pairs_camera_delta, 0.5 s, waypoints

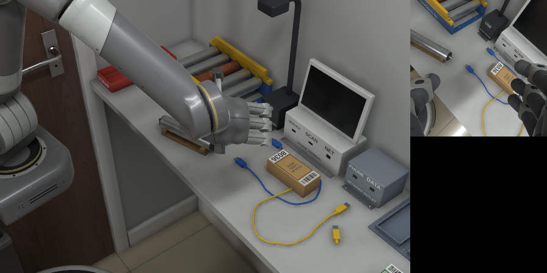R 64 -19 1180, 26 9 96, 97 -2 -26, 109, tips 0 -71 176, 30 61 178, 0 61 178, -30 61 178. Camera 978, -2 -75 -66

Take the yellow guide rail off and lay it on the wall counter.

position x=-20 y=-36 z=+58 rotation rx=-9.6 ry=-0.7 rz=-6.0 grip=-38 thumb thumb_x=+0 thumb_y=+18 thumb_z=-1 index index_x=+0 index_y=-23 index_z=+0 middle middle_x=+0 middle_y=-23 middle_z=+0 ring ring_x=+0 ring_y=-23 ring_z=+0
